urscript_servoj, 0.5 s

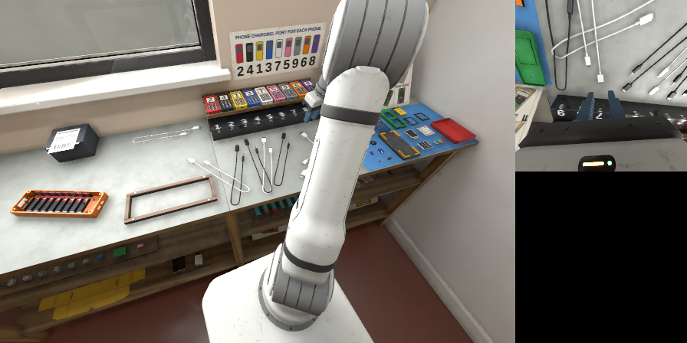R joints 39 22 99 14 50 -56, 520 -319 98, 25 4 -97, -15 99 0, 25. Torso joints 325. Base. Camera -5 120 572, 59 -25 -77, -39 -92 0
servoj([0.6829, 0.3790, 1.7360, 0.2507, 0.8654, -0.9809])
rq_move(196)
set_torso([0.325])
set_base([0.000, 0.000, 0.0000])

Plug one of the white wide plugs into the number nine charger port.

servoj([0.6768, 0.4308, 1.7772, 0.2738, 0.7718, -1.0077])
